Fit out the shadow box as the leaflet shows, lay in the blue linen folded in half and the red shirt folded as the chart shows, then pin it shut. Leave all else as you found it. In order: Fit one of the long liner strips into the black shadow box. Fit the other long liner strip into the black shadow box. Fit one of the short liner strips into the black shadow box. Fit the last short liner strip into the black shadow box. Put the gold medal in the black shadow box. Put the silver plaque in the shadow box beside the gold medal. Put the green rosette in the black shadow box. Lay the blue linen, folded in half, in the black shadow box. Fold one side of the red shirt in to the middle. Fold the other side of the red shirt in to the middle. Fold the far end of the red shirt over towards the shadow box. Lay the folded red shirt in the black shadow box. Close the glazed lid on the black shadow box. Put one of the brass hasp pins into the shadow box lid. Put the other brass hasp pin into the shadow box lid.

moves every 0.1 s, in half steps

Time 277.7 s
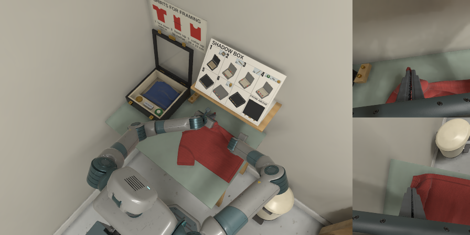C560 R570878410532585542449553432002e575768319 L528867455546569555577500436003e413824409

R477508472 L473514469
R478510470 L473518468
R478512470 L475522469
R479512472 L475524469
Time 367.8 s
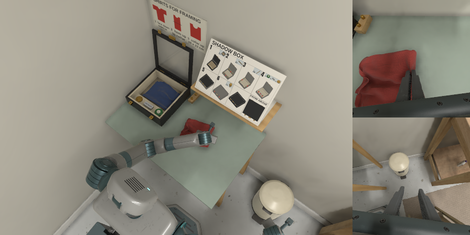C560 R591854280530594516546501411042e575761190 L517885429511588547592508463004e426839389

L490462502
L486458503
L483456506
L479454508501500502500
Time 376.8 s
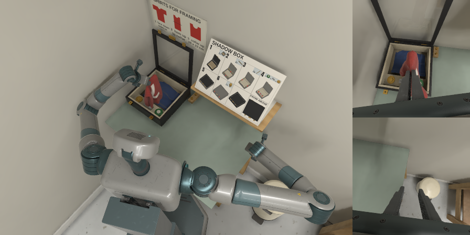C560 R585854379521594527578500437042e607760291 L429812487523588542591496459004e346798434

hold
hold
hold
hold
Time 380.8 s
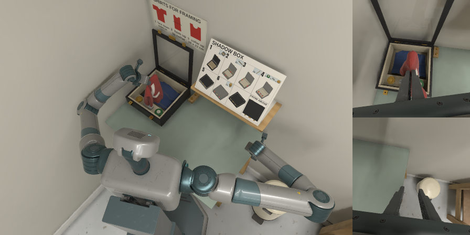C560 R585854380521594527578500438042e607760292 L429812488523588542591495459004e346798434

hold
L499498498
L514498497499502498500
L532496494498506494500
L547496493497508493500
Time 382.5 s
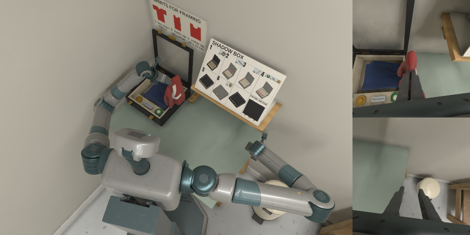C560 R585854380521594527578500438042e607760292 L464812484543586528580478444004e369801440

L562506494497510493500
L556508496495510493500
L548512497495510493500
L534518500
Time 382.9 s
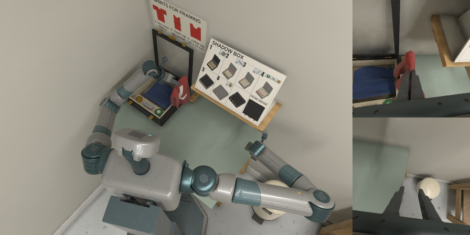C560 R585854380521594527578500438042e607760292 L474814484548585523575474440004e376802441

L518526502499504496500
L500530506
L488530509
L478524515
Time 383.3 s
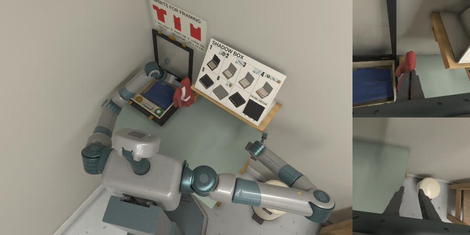C560 R585854380521594527578500438042e607760292 L476819485549584521574472439004e377805439

L471518520
L464510524
L459504528503500501500
L458500531
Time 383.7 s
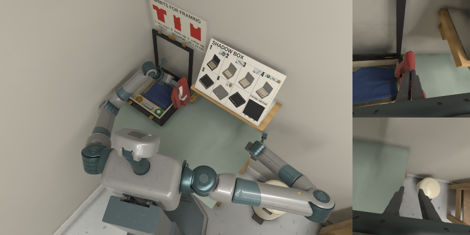C560 R585854380521594527578500438042e607760292 L471822489549584522574473439004e373805438

L458500531
L458500531501500502500
L458500529
L459500528501500502500
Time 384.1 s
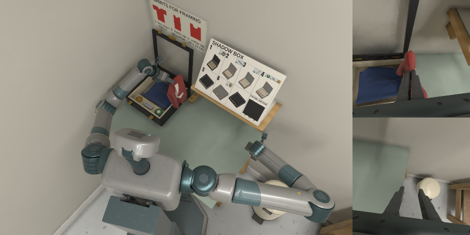C560 R585854380521594527578500438042e607760292 L464822495548585522574474438004e369804439

L461504528503500501500
L466508524
L470512522
L471516520
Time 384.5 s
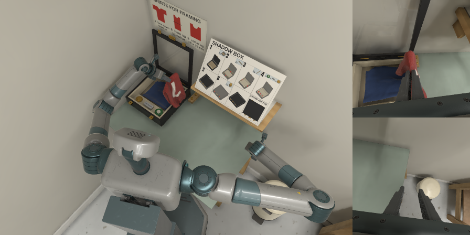C560 R585854380521594527578500438042e607760292 L459824500548585523574475438004e365803438

L472518517
L474520516
L478520515
L480520514
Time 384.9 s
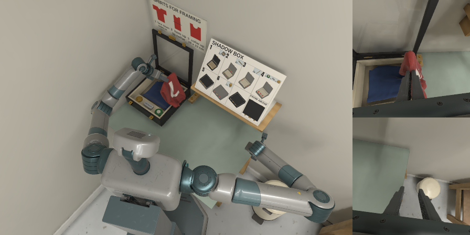C560 R585854380521594527578500438042e607760292 L454827503548585523574475438004e363804437

L481518512
L486512508
L491506504
L496500500
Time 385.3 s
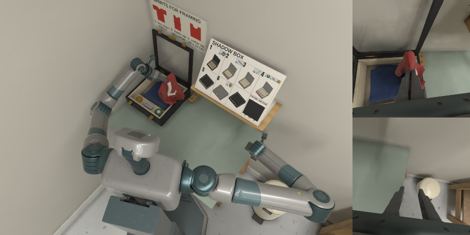C560 R585854380521594527578500438042e607760292 L452830505548585523574475438004e362805436

hold
hold
hold
hold
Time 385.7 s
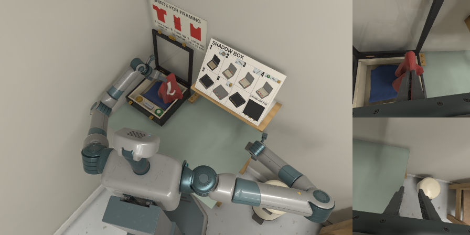C560 R585854380521594527578500438042e607760292 L452830505547585523574475438004e362805436

hold
hold
hold
hold
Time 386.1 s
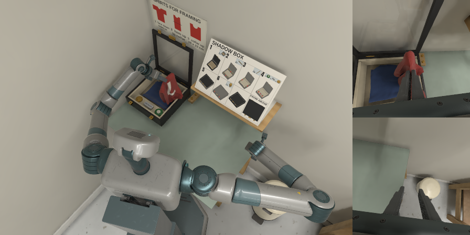C560 R585854380521594527578500438042e607760292 L452830505547585523574475438004e362805436

hold
hold
hold
hold
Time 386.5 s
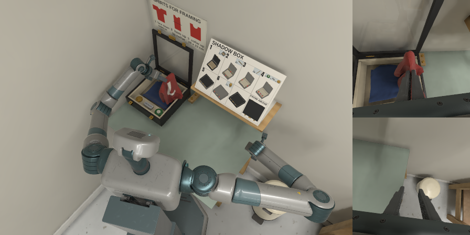C560 R585854380521594527578500438042e607760292 L452830505547585523574475438004e362805436

hold
hold
hold
hold
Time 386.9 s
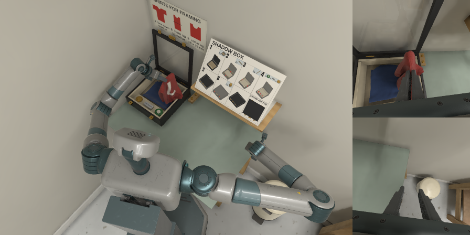C560 R585854380521594527578500438042e607760292 L452830505547585523574475438004e362805436

hold
hold
hold
hold
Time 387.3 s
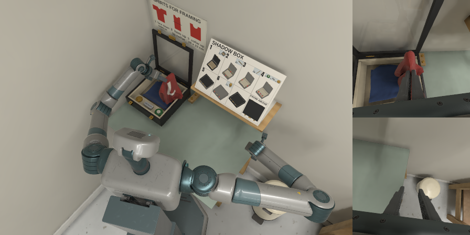C560 R585854380521594527578500438042e607760292 L452830505547585523574475438004e362805436

hold
hold
hold
hold
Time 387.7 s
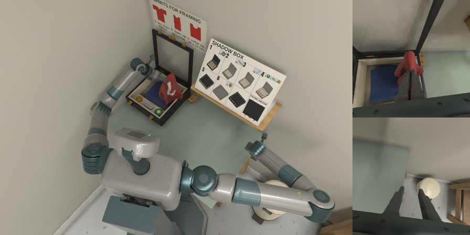C560 R585854380521594527578500438042e607760292 L452830505547585523574475438004e362805436

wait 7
L500498496499500498500
L505498492
L511496485497500497500
L515496484496500495500
